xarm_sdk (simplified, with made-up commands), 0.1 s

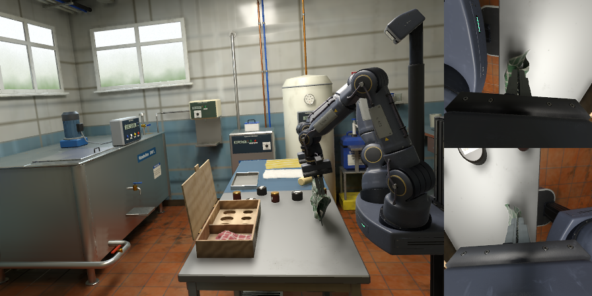R 316 -283 1018, -15 0 -99, -99 -1 15, 2. L 316 -23 1018, -15 0 -99, 99 1 -15, 2. Base. Camera 468 1398 1433, 16 -98 -15, -99 -15 -8
right.set_servo_cartesian([316.0, -283.0, 1018.0, 171.3, 0.1, -89.5])
right.set_gripper_position(13)
left.set_servo_cartesian([315.5, -22.6, 1017.6, -171.2, -0.3, 90.4])
left.set_gripper_position(13)
base.move(0.0, 0.0, 0.0)

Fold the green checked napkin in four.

right.set_servo_cartesian([273.1, -282.5, 1050.1, 165.4, 0.0, -90.5])
right.set_gripper_position(0)
left.set_servo_cartesian([275.2, -20.9, 1048.9, -165.3, -0.1, 89.4])
left.set_gripper_position(0)
base.move(-0.1, 0.1, 0.0)
